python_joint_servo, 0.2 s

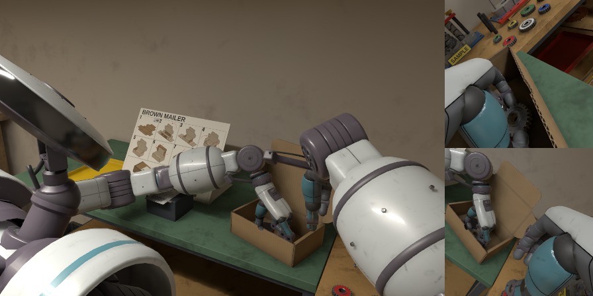R joints -5 94 73 136 89 -73 38, 556 -311 1086, 13 4 -99, 96 26 14, 36, tips 21 30 153, 30 86 155, 6 86 155. L joints 107 18 -63 87 92 -78 -38, 736 -138 851, 0 -1 -100, 18 98 -1, 27, tips 24 -26 135, 25 -90 136, 9 -56 79. Torso joints 279. Base. Camera -108 -528 1470, 77 53 -34, 58 -82 3
right.servo_j([-0.090, 1.648, 1.274, 2.372, 1.546, -1.273, 0.671])
right.gripper.move(0.036)
right.move_thumb(0.021, 0.030, 0.153)
right.move_index(0.030, 0.086, 0.155)
right.move_middle(0.006, 0.086, 0.155)
left.servo_j([1.864, 0.313, -1.108, 1.513, 1.611, -1.368, -0.658])
left.gripper.move(0.027)
left.move_thumb(0.024, -0.026, 0.135)
left.move_index(0.025, -0.090, 0.136)
left.move_middle(0.009, -0.056, 0.079)
torso.move(0.279)
base.move(0.000, 0.000, 0.000)

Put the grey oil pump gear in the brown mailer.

left.servo_j([1.857, 0.314, -1.110, 1.513, 1.608, -1.364, -0.662])
left.gripper.move(0.012)
left.move_thumb(0.025, -0.038, 0.131)
left.move_index(0.027, -0.079, 0.132)
left.move_middle(0.009, -0.055, 0.080)
